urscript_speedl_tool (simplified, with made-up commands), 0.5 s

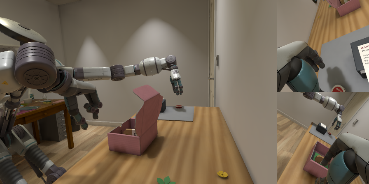R -175 172 563, 13 96 23, 43 -26 87, 21, tips 21 29 154, 23 87 155, 9 55 93. L 273 218 1272, 10 100 0, -8 1 100, 69, tips 21 -13 153, 30 -103 155, 6 -103 154. Base. Camera 351, -1 16 99, 100 6 0

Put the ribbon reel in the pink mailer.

right: speedl(in_tool([0.000, 0.000, 0.000, 0.00, 0.00, 0.00]), a=5)
right: rq_move(210)
right: set_thumb([0.000, 0.000, 0.000])
right: set_index([0.000, 0.000, 0.000])
right: set_middle([0.000, 0.000, 0.000])
left: speedl(in_tool([-0.021, 0.019, 0.023, 0.00, 0.00, 0.00]), a=5)
left: rq_move(105)
left: set_thumb([0.000, 0.000, 0.000])
left: set_index([0.000, 0.000, 0.000])
left: set_middle([0.000, 0.000, 0.000])
set_base([0.000, 0.000, 0.000])
